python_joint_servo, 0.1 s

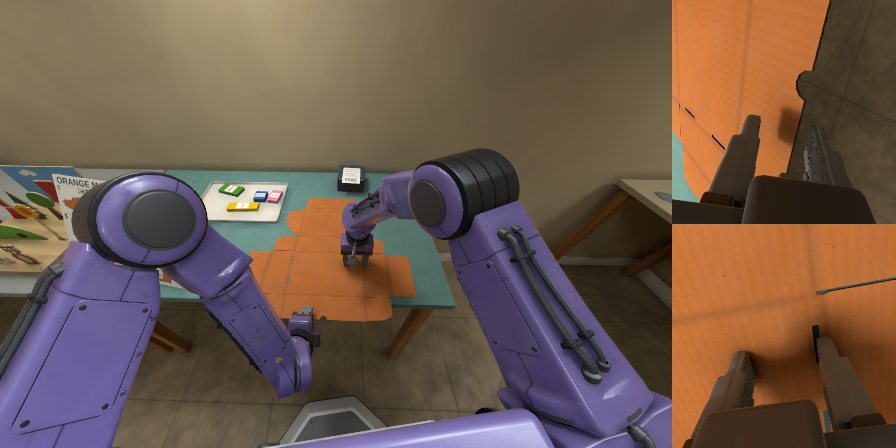R joints 124 -13 8 86 12 -43 34, 537 -121 15, 0 0 -100, -15 -99 0, 51. L joints 124 -12 36 135 -123 -75 91, 373 40 17, 70 -11 -71, -70 11 -70, 37. Torso joints 682. Base. Camera 128 -9 639, 69 -8 -72, -12 -99 0
right.servo_j([2.169, -0.229, 0.137, 1.503, 0.214, -0.750, 0.599])
right.gripper.move(0.051)
left.servo_j([2.156, -0.212, 0.636, 2.351, -2.152, -1.311, 1.581])
left.gripper.move(0.037)
torso.move(0.682)
base.move(0.000, 0.000, 0.000)

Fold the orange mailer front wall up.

right.servo_j([2.161, -0.229, 0.136, 1.503, 0.212, -0.741, 0.596])
left.servo_j([2.157, -0.209, 0.637, 2.351, -2.151, -1.313, 1.578])
torso.move(0.681)
